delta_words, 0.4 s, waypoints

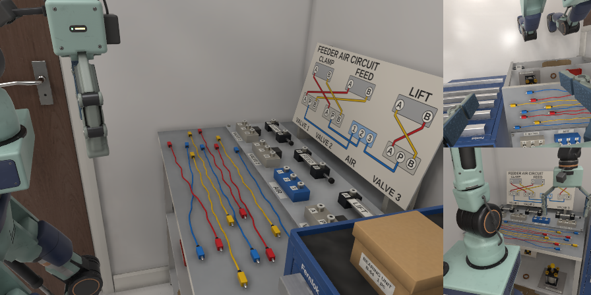R -184 196 451, 0 100 0, -41 0 91, 138. Base. Camera 504, 1 43 90, 100 -2 0

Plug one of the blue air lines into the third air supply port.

R right 0 tipaway 0 B547555433
